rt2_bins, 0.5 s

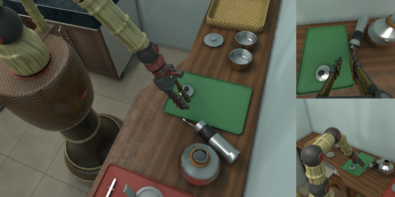R 657 64 94, 52 -12 -84, -17 -98 3, 26. Base. Camera 766 -427 930, -27 47 -84, 94 31 -13

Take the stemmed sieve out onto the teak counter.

0 136 97 110 131 121 86 205 128 128 128
